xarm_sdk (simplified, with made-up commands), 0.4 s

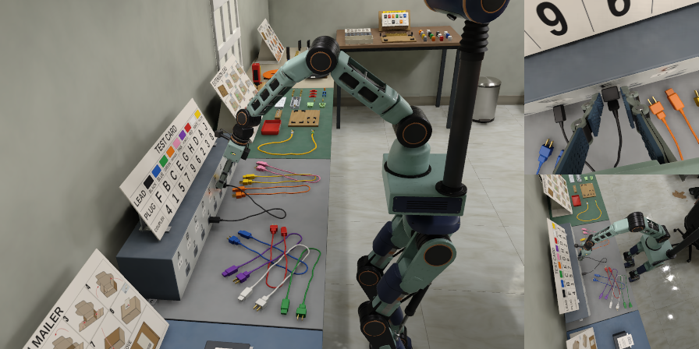R 685 -65 126, 44 0 -90, -1 -100 -1, 33. Base. Camera 260 1380 968, 16 -86 -48, -99 -15 -7
arm.set_servo_cartesian([685.1, -64.7, 126.2, -179.6, -25.9, -0.8])
arm.set_gripper_position(204)
base.move(0.0, 0.0, 0.0)

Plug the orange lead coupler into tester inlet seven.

arm.set_servo_cartesian([646.8, -116.8, 160.0, -179.6, -25.7, 3.1])
